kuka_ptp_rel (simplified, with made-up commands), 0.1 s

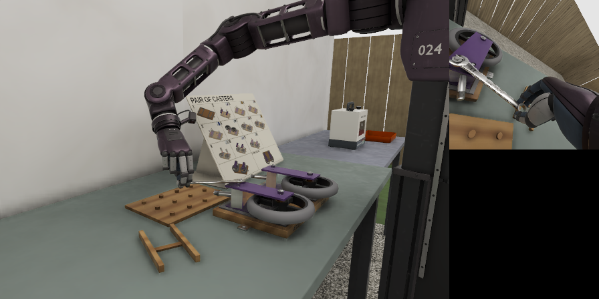R joints 73 75 -111 72 146 -57 -110, 388 -393 97, 0 4 -100, 22 98 4, 12, tips 12 27 104, 20 51 106, 5 53 106, -8 36 47, -18 36 43. Torso joints 777. Base. Camera 738 164 307, -63 -75 -21, -76 64 1

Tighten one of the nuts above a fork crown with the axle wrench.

GRIP(0.4)
